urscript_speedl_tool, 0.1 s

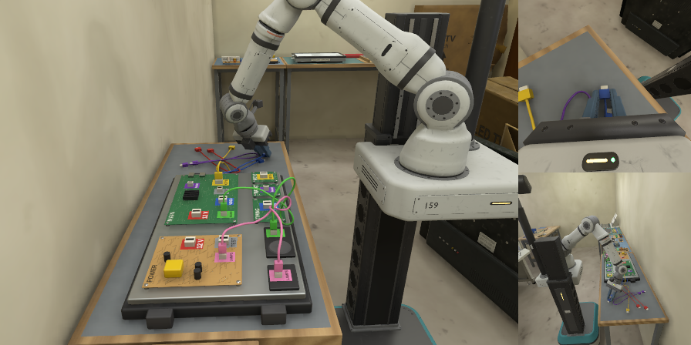R 14 449 1166, 40 80 46, 84 -12 -52, 20. Base. Camera 468, 0 41 91, 100 1 0

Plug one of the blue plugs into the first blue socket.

speedl(in_tool([0.000, 0.000, 0.000, 0.00, 0.00, 0.00]), a=5)
rq_move(255)
set_base([0.000, 0.000, 0.00])
